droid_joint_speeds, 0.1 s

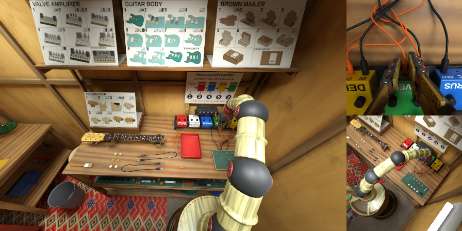R joints 26 38 25 66 1 49 -20, 679 -315 71, 3 0 -100, 12 99 0, 17. Torso joints 246. Base. Camera 61 178 901, 70 -8 -71, -11 -99 0

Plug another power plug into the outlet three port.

[0.04, -0.22, -0.04, 0.11, 0.00, 0.15, -0.04, 0.91, 0.000, 0.000, 0.000, 0.00]
